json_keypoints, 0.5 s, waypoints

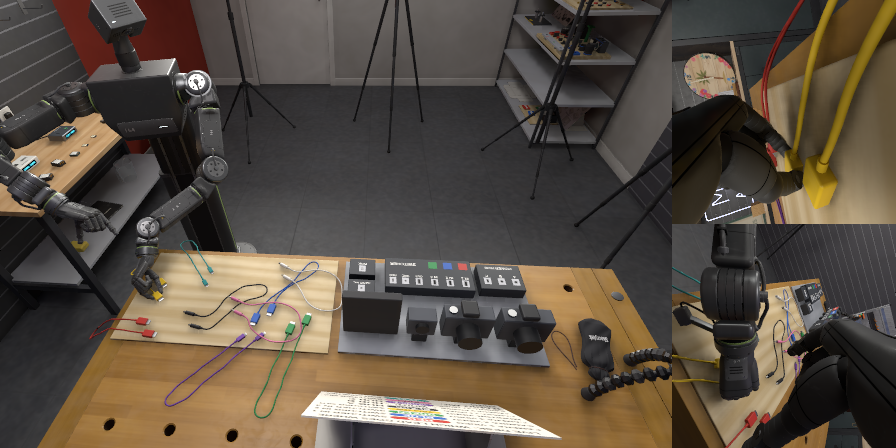R 586 -79 208, 37 12 -92, -6 99 10, 60, tips 13 -10 103, 13 89 104, 5 36 63, -8 34 56, -18 33 50. L 668 30 19, 57 50 -65, -66 75 0, 6, tips 13 -26 104, 13 -53 105, 5 -36 56, -8 -33 51, -18 -33 46. Base. Camera 1440 501 925, -73 9 -68, 16 99 -4
{"right": {"points": [541.4, -92.9, 318.5, 588.0, -118.8, 203.7, 583.1, -39.1, 211.8], "thumb": [12.6, -10.3, 103.3], "index": [13.0, 89.0, 103.9], "middle": [4.7, 36.2, 63.0], "ring": [-8.1, 33.7, 55.9], "little": [-18.3, 32.8, 50.5]}, "left": {"points": [598.8, -30.2, 96.3, 659.0, 39.8, 18.6, 676.2, 20.0, 18.5], "thumb": [12.9, -25.7, 104.3], "index": [13.2, -52.7, 105.0], "middle": [5.3, -36.5, 56.4], "ring": [-7.9, -33.5, 50.9], "little": [-17.5, -32.6, 45.9]}, "base": [0.0, 0.0, 0.000]}

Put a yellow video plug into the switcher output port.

{"right": {"points": [523.4, -99.4, 280.8, 595.5, -105.3, 181.3, 583.7, -52.5, 184.3], "thumb": [12.7, 7.7, 104.6], "index": [13.0, 69.9, 105.2], "middle": [4.7, 36.2, 62.9], "ring": [-8.8, 34.1, 56.6], "little": [-18.1, 32.8, 50.9]}, "left": {"points": [594.6, -15.0, 144.3, 656.9, 52.7, 66.6, 670.0, 37.6, 66.6], "thumb": [14.7, -44.2, 97.9], "index": [15.9, -35.4, 98.8], "middle": [5.3, -37.0, 53.3], "ring": [-7.9, -33.9, 48.0], "little": [-17.4, -33.1, 44.2]}, "base": [0.0, -0.4, 0.000]}
